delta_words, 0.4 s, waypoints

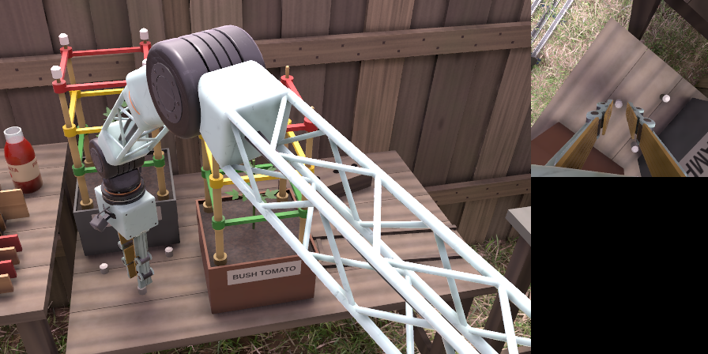R -289 934 910, 1 100 0, -68 0 73, 34. Base. Camera 1000, 1 58 81, 100 -1 0

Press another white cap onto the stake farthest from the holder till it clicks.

R down 15 tipaway 0 open 1 B500500500
